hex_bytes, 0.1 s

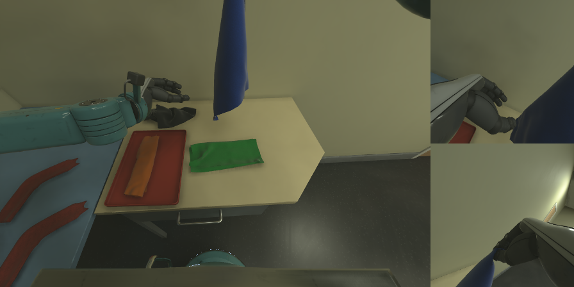R 55 -2 459, 16 88 45, 74 -41 54, 0, tips 15 41 125, 22 50 125, 5 45 124. L -98 259 389, 78 41 48, 53 -1 -85, 36, tips 15 -21 125, 21 -73 125, 4 -73 125. Base. Head 0 52. Camera 1360, 0 78 62, 100 0 0

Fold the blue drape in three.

80C7F67F97EF7E3809FF18008008008008008008008008008008008008008008009E8800800800800800800800800800800800800800800
